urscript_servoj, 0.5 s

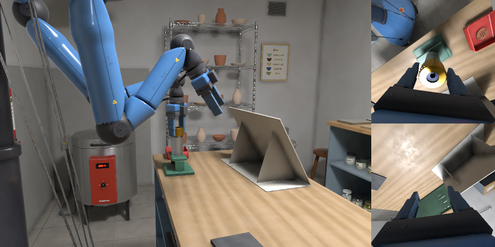R joints 11 2 140 -11 -110 43, 453 -329 315, 46 -28 -84, 81 52 27, 70. L joints -28 30 77 0 -107 -49, 548 -30 176, 0 0 -100, 97 23 0, 69. Torso joints 825. Base. Camera -271 -897 414, 70 70 -17, 70 -71 -1
servoj([0.1896, 0.0287, 2.4432, -0.1971, -1.9232, 0.7564]) # right
rq_move(64) # right
servoj([-0.4835, 0.5223, 1.3418, -0.0014, -1.8603, -0.8594]) # left
rq_move(69) # left
set_torso([0.825])
set_base([0.000, 0.000, 0.0000])

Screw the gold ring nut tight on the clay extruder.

servoj([-0.4820, 0.5242, 1.3402, 0.0021, -1.8604, 0.1687]) # left
set_base([0.000, 0.000, -0.0002])
